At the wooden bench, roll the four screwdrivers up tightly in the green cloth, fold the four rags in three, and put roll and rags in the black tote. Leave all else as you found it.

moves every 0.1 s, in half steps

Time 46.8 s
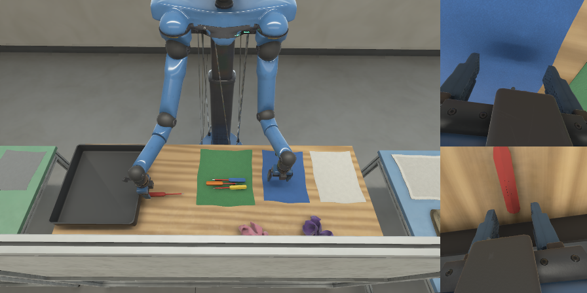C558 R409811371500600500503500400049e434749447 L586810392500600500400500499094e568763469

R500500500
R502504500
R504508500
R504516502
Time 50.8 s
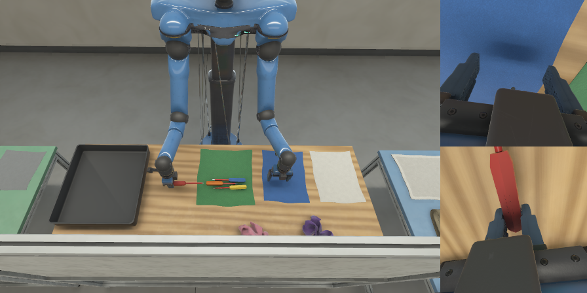C558 R441806382500600500503500400024e449760461 L585810392500600500400500499094e568763469

R586498530
R584498528500502500500
R582500528
R578500528500502498500
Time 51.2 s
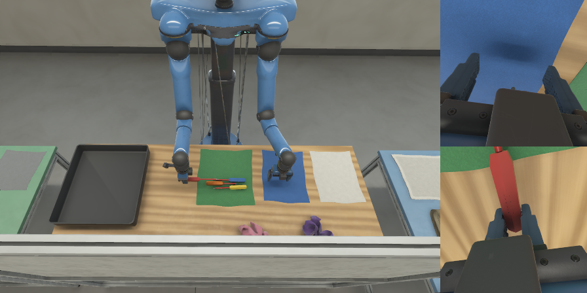C558 R460806389499600500501500400024e455763467 L586810392500600500400500499094e568763469

R576500526500504498500
R572502526
R570504524
R570514524
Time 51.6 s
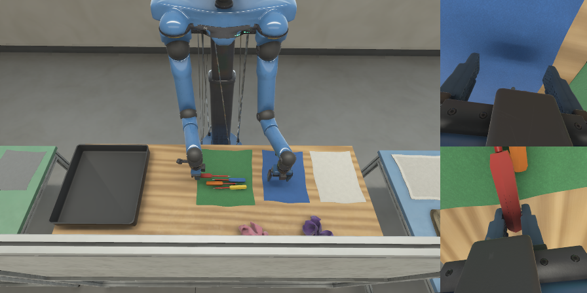C558 R476807394500600500500500400024e460764471 L585810392500600500400500499094e568763469

R568526524
R558534520
R544536516
R524532508
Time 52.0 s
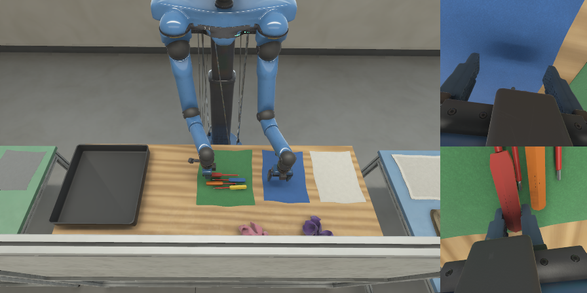C558 R489814399500600500500500400024e463765474 L586810392500600500400500499094e568763469

R506528502
R500524500
R500522500
R500518500
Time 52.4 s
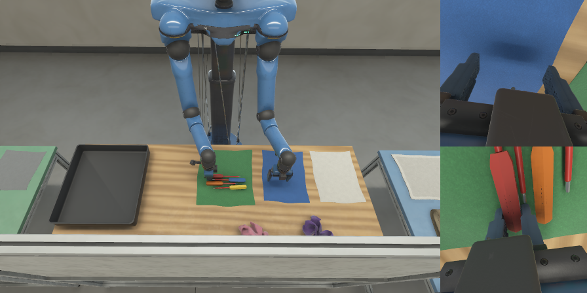C558 R490820399500600500500500400024e463765474 L585810392500600500400500499094e568763469

R500510500
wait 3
R500500502
R500500502500500500510
hold
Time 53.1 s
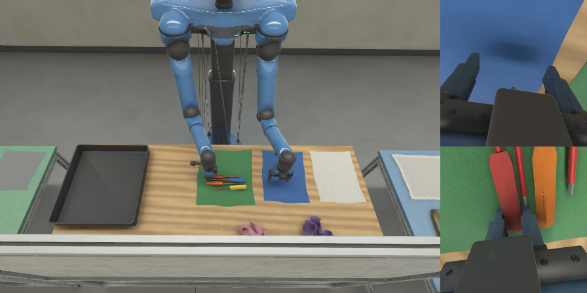C558 R490821399500600500500500400024e463765474 L585810392500600500400500499094e568763469

hold
hold
hold
hold
R500500500500500500497
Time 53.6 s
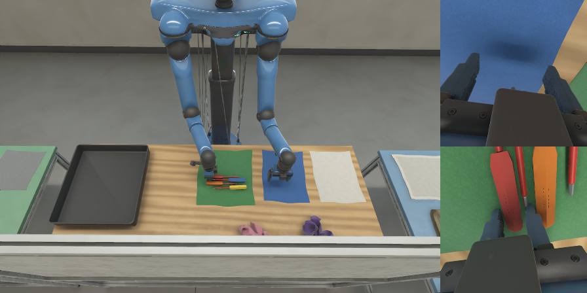C558 R490821399500600500500500400034e463765474 L585810392500600500400500499094e568763469

hold
hold
R500500500500500500496
hold
R500500500500500500503
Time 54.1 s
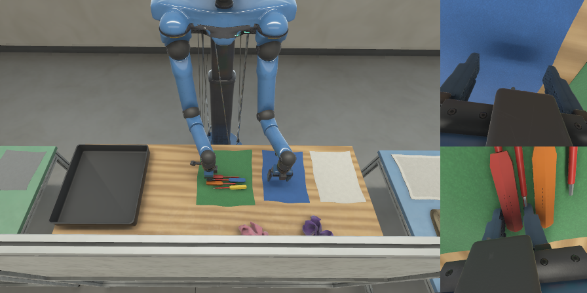C558 R490821399500600500500500400030e463765474 L585810392500600500400500499094e568763469

hold
hold
hold
hold
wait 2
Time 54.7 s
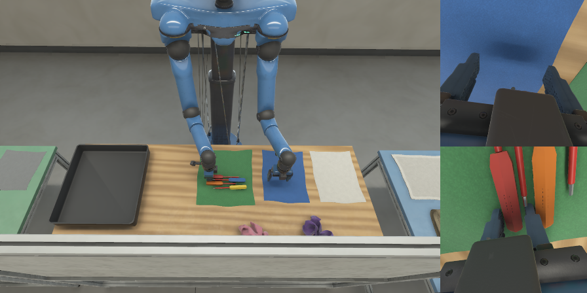C558 R490821399500600500500500400033e463765474 L585810392500600500400500499094e568763469

R500498500 L496500500500504500500
R500494500 L488500500500510500500
R500488500 L478500498500520500500
R500484500 L470500498500530500500
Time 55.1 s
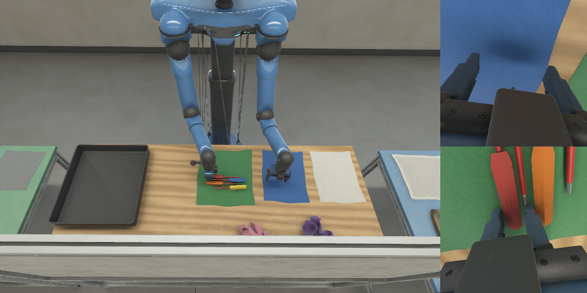C558 R490819399500600500500500400033e463765474 L582810392500600500401500511094e567763469

R500484500 L466500498500532500500
R498484500 L466500500500532500500
R500484500 L466502498500532500500
R500486500 L468502498500532500497
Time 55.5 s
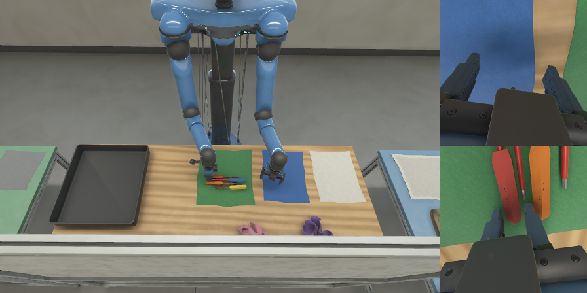C558 R490816399500600500500500400033e463765474 L575810392500600500406500535094e565764470

R500488500 L468500498500532500500
R500488500 L468500498500532500500
R500490500 L466500498500532500500
R500492500500500500505 L466502498500532500500
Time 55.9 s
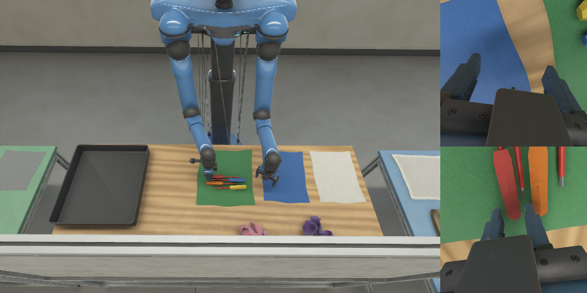C558 R490814399500600500500500400033e463765474 L567810391501600500418500557091e563764470

R500494500 L466502498500532502500
R500496500500500500512 L468500498500532502500
R500496500 L468500498500532500500
R500496498500500500508 L466502498500532500500
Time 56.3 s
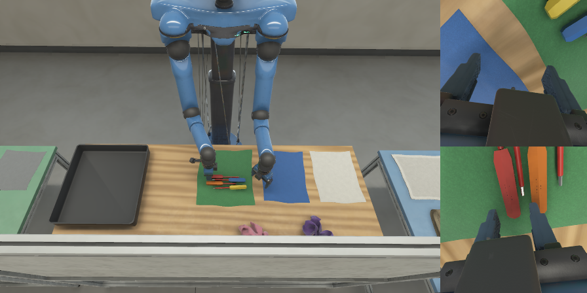C558 R490813399500600500500500400051e463765474 L560811390500600500434500575091e561764470

R500496496 L466502498500532500500
R500498494500500500508 L466500498500532500497
R500498494 L466500498500532500500
R500498494500500500507 L468500500500532500500
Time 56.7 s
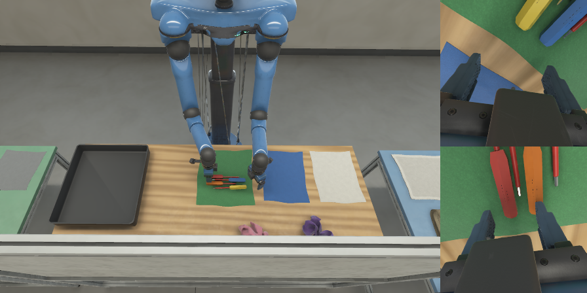C558 R490812398500600500500500400067e463764472 L553811390500600500455500589091e558763469

R500498492 L468500500500532500500
R500498490500500500508 L466502498500532502500
R500498490 L466502498500532502500
R502498490500500500508 L466502498500532500500
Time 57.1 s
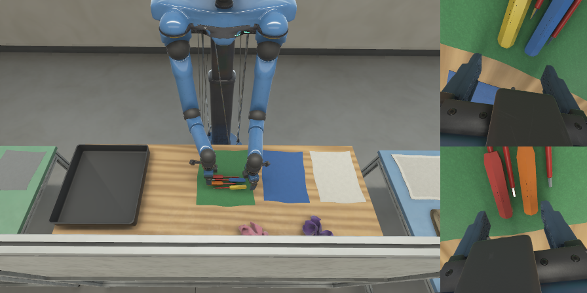C558 R490812395500600500500500400082e464764471 L545812390500600500478500598088e556763468

R502498488 L468500498500532500500
R500500490 L470500498500532500500
R500500492 L476500498498524500497
L484500500500514500500
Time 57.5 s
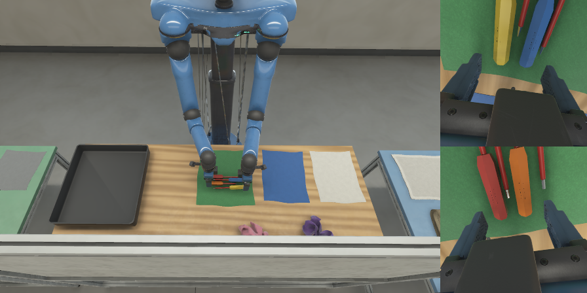C558 R490812393500600500500500400084e464763468 L539812389500600500499500600088e554762467

R500498498 L494500502500506500497
R500498500500500500503 L500500500500502500497
L500500500500500500497
L500498500
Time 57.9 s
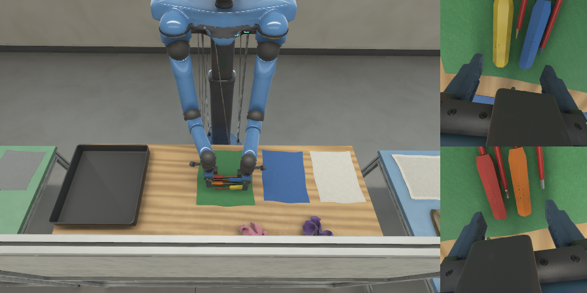C558 R490812393500600500500500400087e464763468 L539812389500600500501500600085e554762467

hold
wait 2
R500504500 L500504502
R500510500 L500510500
R500518500 L500518500500498502500
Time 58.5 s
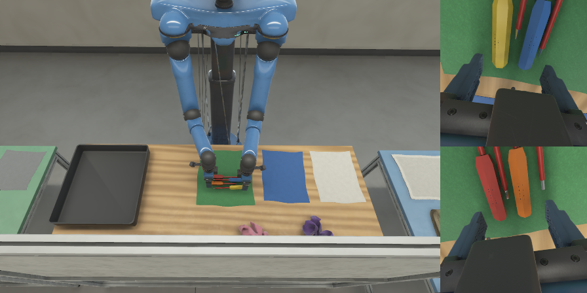C558 R490813393500600500500500400087e464763468 L539813389500600500500500600085e554762467

R500526500 L500526500
R500530502 L500530502
R500528502 L500528500
R500520500 L500520500
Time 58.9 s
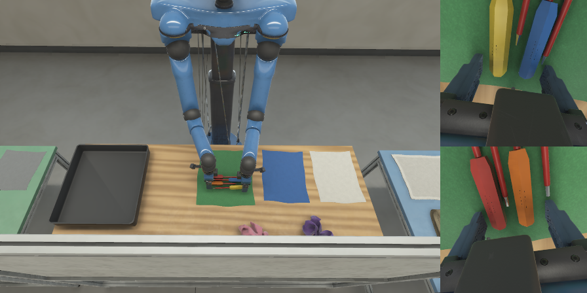C558 R490819393500600500500500400087e464763469 L539819389500600500500500600085e554763468

R500512500498500500500 L500512500
R500504500 L500506500
hold
hold
R500500500500500500489 L500498500500500500491
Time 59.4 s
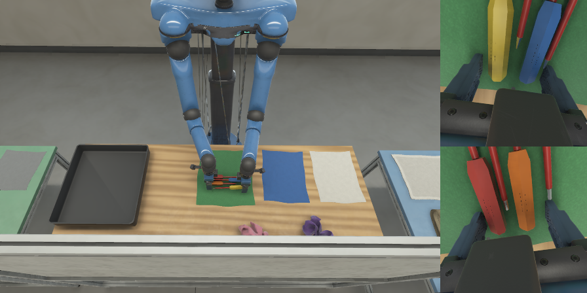C558 R490821393500600500500500400087e464763469 L539821389500600500500500600085e554763468

hold
hold
hold
hold
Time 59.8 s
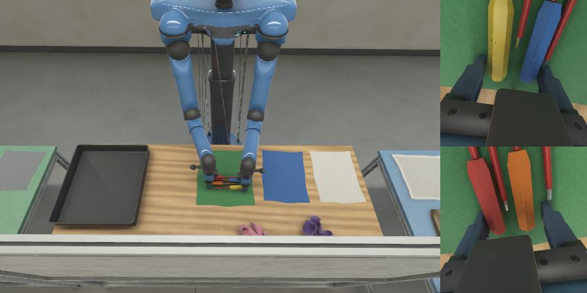C558 R490821393500600500500500400076e464763469 L539821389500600500500500600076e554763468

hold
R500500500500500500492 L500500500500500500492
hold
hold
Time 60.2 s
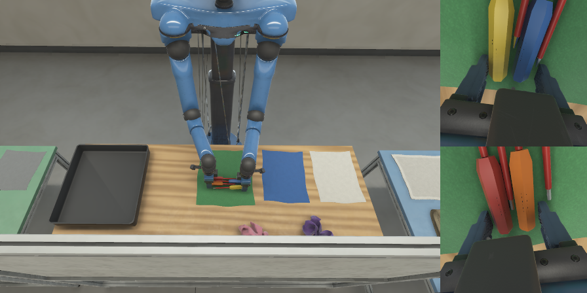C558 R490821393500600500500500400068e464763469 L539821389500600500500500600068e554763468

R500498500500500500494 L500500502500500500494
hold
hold
L500498500
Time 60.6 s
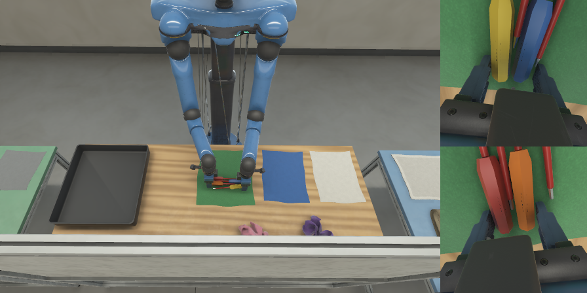C558 R490821393500600500500500400062e464763469 L539821389500600500500500600062e554763468

R500500502500500500495 L500498500500500500495
hold
L500500500
R500500500500500500496 L500500500500500500496
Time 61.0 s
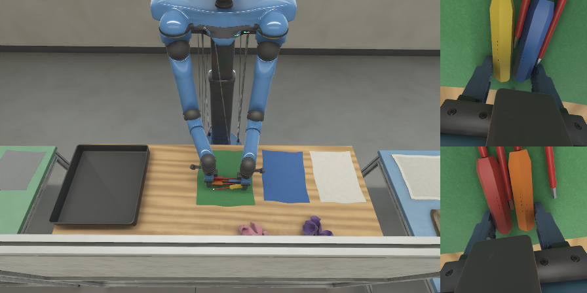C558 R490821393500600500500500400056e464763469 L539821389500600500500500600056e554763468

hold
hold
hold
hold
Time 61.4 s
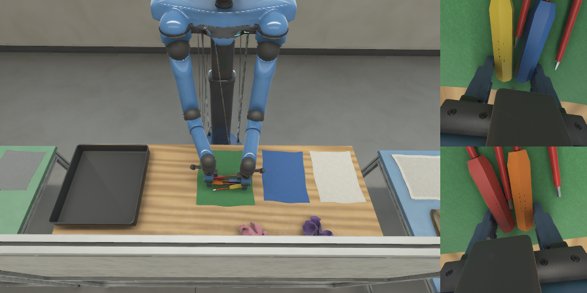C558 R490821393500600500500500400054e464763469 L539821389500600500500500600053e554763468

hold
hold
hold
L500500506500500500531
L502500510500502500540
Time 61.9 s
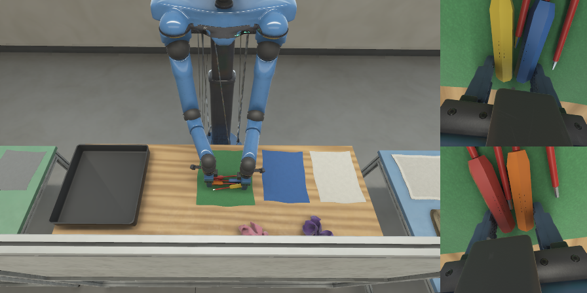C558 R490821393500600500500500400054e464763469 L539821390500600500500500600053e554763468

L504500512
L504500512
L502500508
L498498502
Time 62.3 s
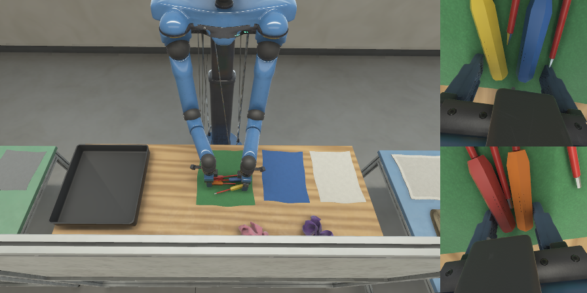C558 R490821393500600500500500400053e464763469 L539821392500600500500500600091e555764470

L486498500
R500500500502500500506 L476500500
L470500500
R498500498500500500513 L468500500
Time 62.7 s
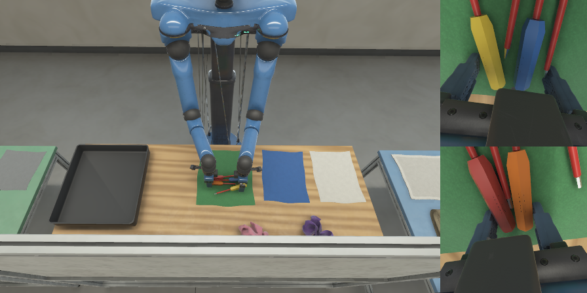C558 R490821393500600500500500400053e464763469 L534821392500600500500500600093e553763469

L470500500
R500498498500500500515 L472500500498500500495
R500498496 L482498500
R500498496500500500507 L494498498500500500490
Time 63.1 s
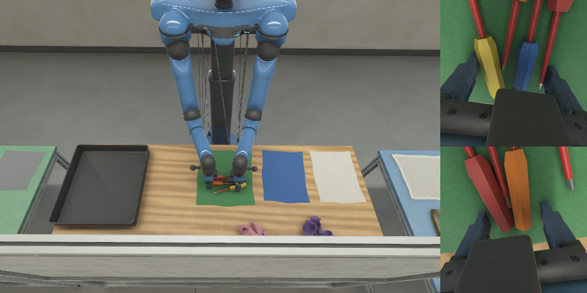C558 R490821392500600500500500400080e464763468 L529821392500600499500501600093e551763469

hold
R500500498500500500506 L502500496500500500484
L500500496
R500500498500500500507 L500498496500500500495
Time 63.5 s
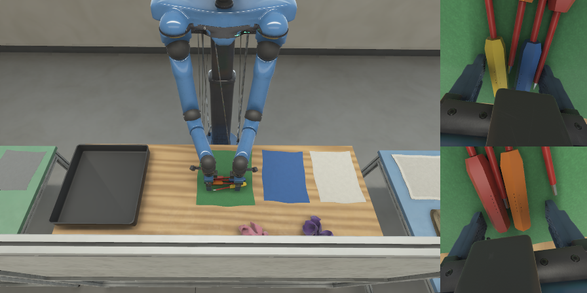C558 R490821392500600500500500400093e464762468 L529821391500600500500500600072e551763468

R498498498 L500498498
R498498498 L500500498500500500494
L500500496
L500500496500500500495
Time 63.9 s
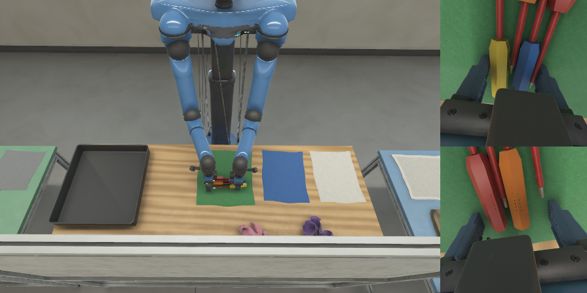C558 R489821391500600500500500400094e464762467 L529821390500600500500500600063e551762467

L500500498
L500500498
hold
hold
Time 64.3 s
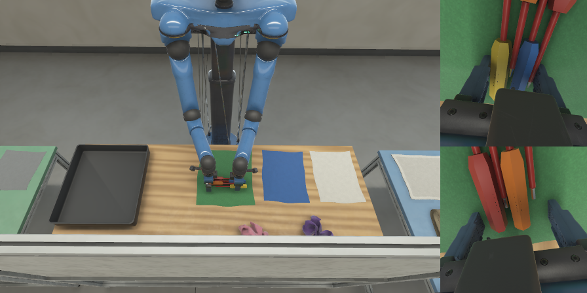C558 R489821391500600500500500400094e464762467 L529821389500600500500500600061e551762467

hold
hold
hold
L500498500500500500503
R500498500 L500498500500500500511
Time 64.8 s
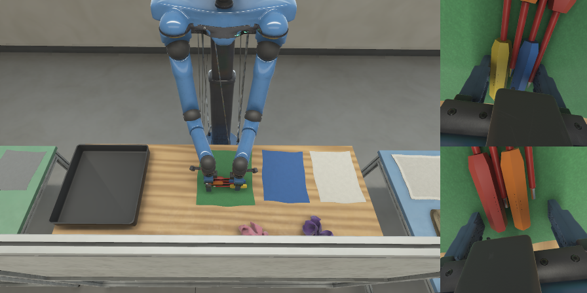C558 R489821391500600500500500400094e464762467 L529821389500600500500500600061e551762467

R500494500 L500492500
R500486500498500498500 L500484500
R500466500 L500466500
R500452500500500500486 L502454500500500500490
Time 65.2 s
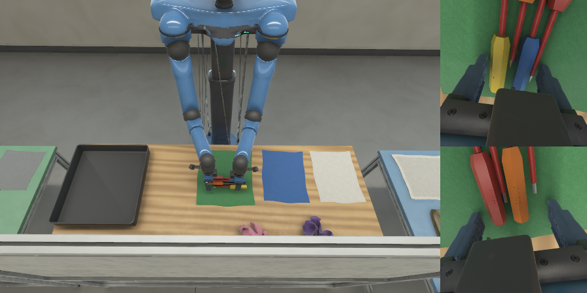C558 R489815391501600499500499400094e464762468 L529815389500600500500500600072e551762466

R498464488 L506466490
R496486474500500500467 L514486474500500500479
R492498448 L528496450
R488500424500500500461 L540500432502498500477
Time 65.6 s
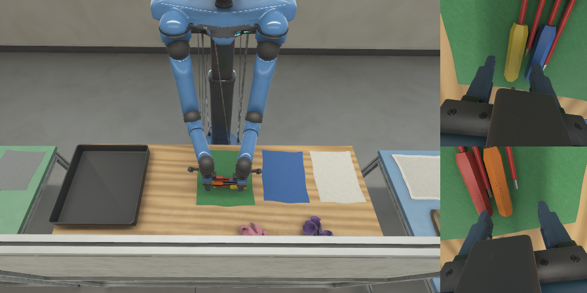C558 R489812386501600500500500400067e465760462 L533812384500600500500500600051e551759461

R486500416 L542502424
R486502420500500500484 L538502428500500500496
R488504438 L528502444
R494508458 L516506460
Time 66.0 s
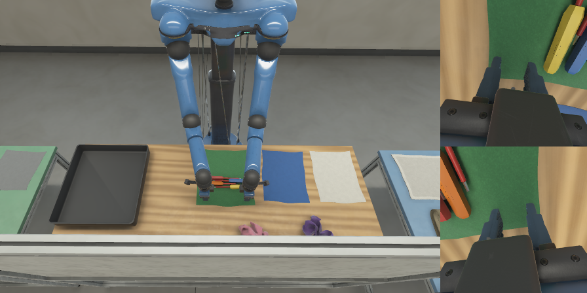C558 R486814367501600500500500400036e466749446 L541813367500600501500499600035e553751447

R496520474 L508520472
R496530480 L506530480
R496528486 L504526488
R500516492 L502518492
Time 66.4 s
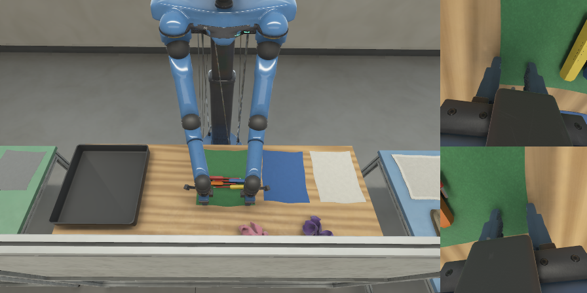C558 R485819364501600500500500400036e467744440 L542819363500600501500499600035e553746441

R500506498
R500500502
hold
hold
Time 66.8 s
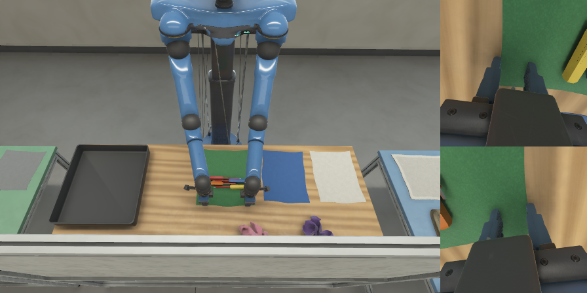C558 R485819364501600500500500400036e467744440 L543819363500600500500500600035e553745441

hold
hold
R500502500 L500502500
R500508504 L500508506
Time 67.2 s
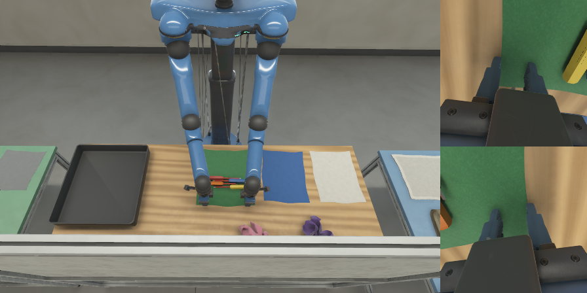C558 R485820364501600500500500400036e467744440 L543820363500600500500500600035e553745441

R502514506500500502500 L498510510
R502512506 L498504508
R500510504
hold
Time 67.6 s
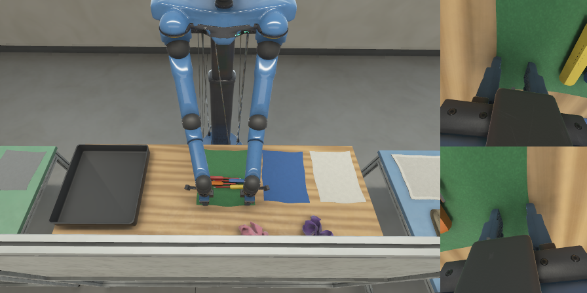C558 R485821364500600499500499400036e468744440 L542821365500600500500500600035e553746442

L500504498
R500508504 L500506498
hold
L500504500
L500506500
hold
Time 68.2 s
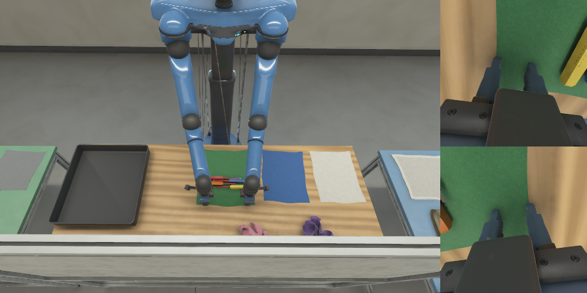C558 R485821364500600499500499400036e468744440 L542821365500600500500500600035e553746442

hold
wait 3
R498506502502500500494 L500506500500502500495
R498508502
hold
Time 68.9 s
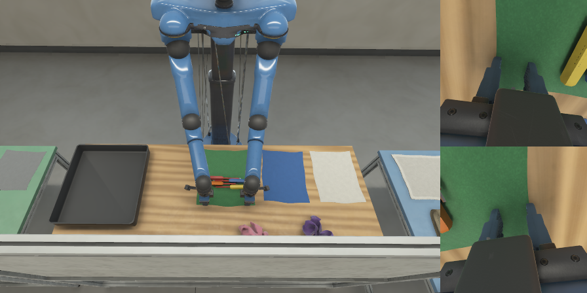C558 R485821364500600500500500400037e468744440 L542821364500600500501500600035e553746442

hold
hold
hold
R500508504502500500495 L502506502500500500495
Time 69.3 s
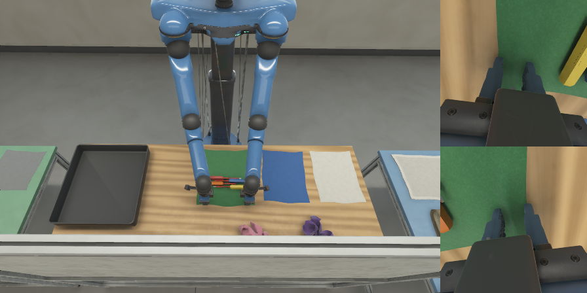C558 R485821364500600500500500400026e467744440 L542821364500600499501501600026e553746442

R500508506
R500508506500500500494 L500506506502498500494
R498508508
R498508508502500500495 L500508506500500500495
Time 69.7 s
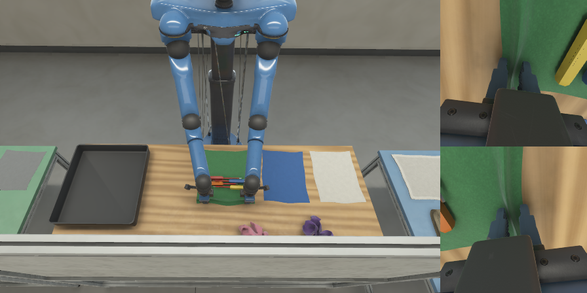C558 R485821365500600499500499400015e467745441 L542821365500600499500501600015e553747443

R498508510 L500506508
R500508508502500500495 L502506510502500498495
R500508508 L502506508
R498508508502500500497 L500506506502500500497
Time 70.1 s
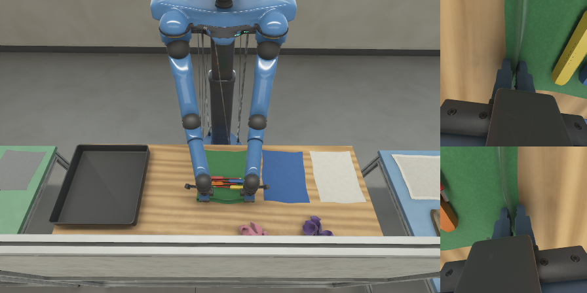C558 R485821366500600500500500400006e467746442 L542821366500600499500501600005e553748444

R498508510 L500506506
R500508510502500500495 L500506508500500500495
L500506508
R498508508 L500506508
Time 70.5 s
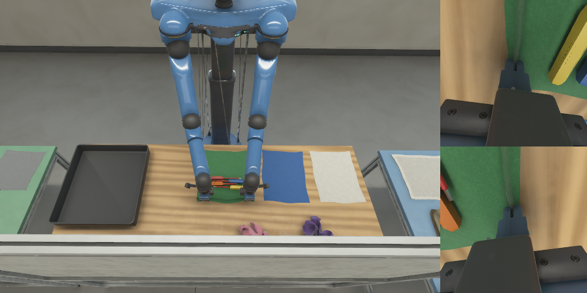C558 R485821367500600500500500400002e467747443 L542821367500600499500501600002e553749446

R498508508 L500506508
R498510508
hold
hold
hold
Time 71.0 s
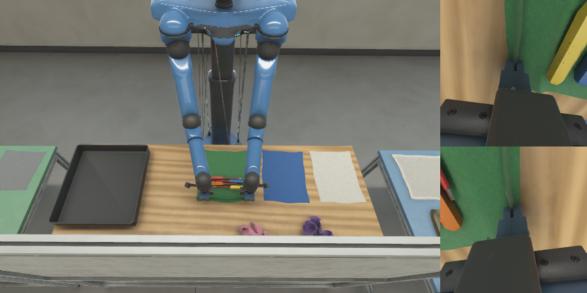C558 R485821368500600500500500400002e467748444 L542821368500600499500501600002e553750447

hold
R500508506
hold
hold
hold
